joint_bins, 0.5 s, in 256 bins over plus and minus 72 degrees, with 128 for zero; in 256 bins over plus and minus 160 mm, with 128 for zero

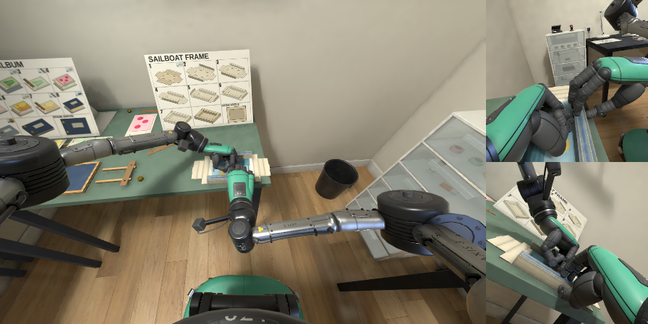R joints 61 24 -103 112 -31 -90 101, 461 33 24, 64 5 -76, 76 4 65, 14, tips 15 34 123, 21 61 125, 4 64 126, -12 60 122, -28 59 110. L joints 83 34 -103 66 -26 58 114, 493 42 12, -45 -37 -82, -30 92 -25, 0, tips 21 -44 80, 18 -46 124, 6 -44 74, -10 -40 66, -22 -39 60. Torso joints 207. Base. Head 1 41. Camera 155 1 490, 63 1 -77, 1 -100 0

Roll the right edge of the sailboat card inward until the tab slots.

131 130 130 136 133 124 123 41 128 123 130 128 130 129 128 130 129 127 132 128 128 132 128 131 137 130 141 123 114 123 0 128 128 128 128 129 128 128 128 128 128 128 128 128 128 128 128 128 128 128 128 128
